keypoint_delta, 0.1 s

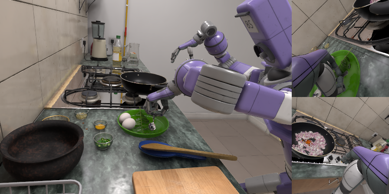R 230 171 1077, 0 100 0, -93 0 36, 96, tips 15 -12 123, 21 106 124, 4 106 125, -13 107 122. L 66 342 685, -5 100 -8, 99 4 -12, 0, tips 18 -37 107, 19 -54 108, 7 -45 63, -10 -43 56. Camera 1252, 4 35 94, 99 -10 0

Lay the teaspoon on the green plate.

R500500500 L505513502500499496500499496t500491494i501506497m500500500r500500500
